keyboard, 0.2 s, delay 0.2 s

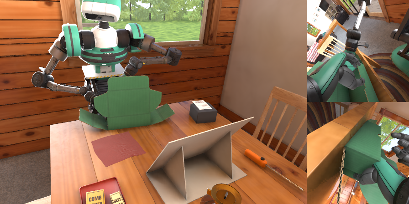R -219 550 937, 26 30 -92, 96 1 28, 0, tips 16 40 124, 26 52 125, 6 51 126, -10 43 56, -22 42 51. L -185 496 1080, 2 99 -10, 95 1 30, 42, tips 15 -19 124, 24 -75 125, 6 -77 125, -10 -40 66, -21 -39 60. Base. Camera 607, 2 44 90, 100 -4 0

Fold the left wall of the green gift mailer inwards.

L> d46 r2 s1 j2
